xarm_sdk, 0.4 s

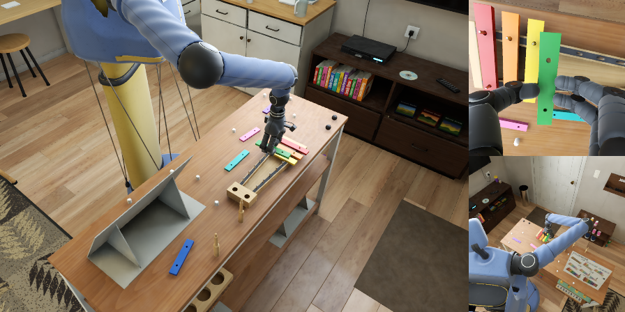R 664 -334 91, -1 -1 -100, -38 -92 1, 20, tips 0 -22 158, 15 21 161, -15 21 161. Base. Camera 700 -1465 1131, -13 71 -70, 98 18 1
arm.set_servo_cartesian([663.9, -333.7, 91.3, 179.4, 0.1, -22.4])
arm.set_gripper_position(113)
arm.move_thumb(0.0, -22.1, 158.1)
arm.move_index(15.2, 20.6, 160.8)
arm.move_middle(-15.2, 20.6, 160.8)
base.move(0.0, 0.0, 0.0)

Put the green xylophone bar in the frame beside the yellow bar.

arm.set_servo_cartesian([672.1, -352.6, 74.5, 179.1, -0.3, -27.1])
arm.set_gripper_position(32)
arm.move_thumb(0.0, -16.9, 155.0)
arm.move_index(15.2, 15.5, 158.0)
arm.move_middle(-15.2, 15.5, 158.0)
